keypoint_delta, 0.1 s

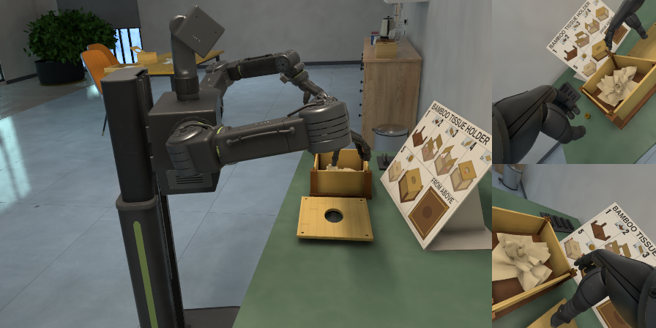R 276 458 1143, 3 100 1, 94 -3 35, 81, tips 13 -10 103, 18 89 104, 3 89 105, -11 90 102, -23 85 87. L 218 387 1423, 0 100 -1, -93 0 36, 20, tips 12 -23 104, 18 -55 106, 3 -56 106, -11 -56 102, -23 -58 92. Base. Camera 592, -2 37 93, 100 6 0

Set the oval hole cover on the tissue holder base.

R496516443494499519505499476t500499500i500501500m500500500r500499500l500502498 L500500500500500500500500500t500500501i500500500m500500500l500500500 B500500500
